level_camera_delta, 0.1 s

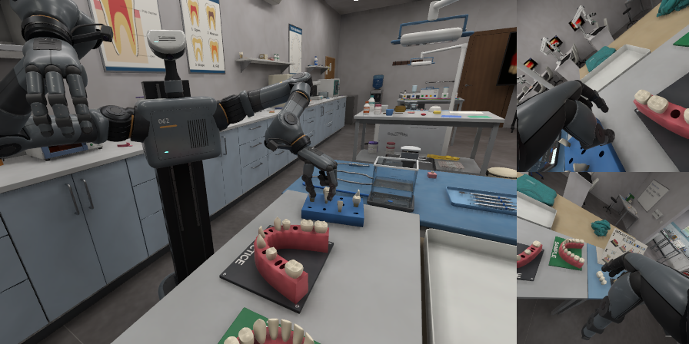R -300 45 414, 0 100 0, 49 0 -87, 96, tips 17 -13 122, 29 106 123, 6 107 125, -18 107 121. L 165 294 624, 8 99 -10, -84 12 54, 20, tips 16 -21 124, 26 -71 125, 6 -44 73, -13 -41 65. Base. Camera 410, -2 33 94, 100 5 0

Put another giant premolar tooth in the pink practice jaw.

R500500500 L561502535504477504499t500500500i500500500m500500501r500500501 B500500500
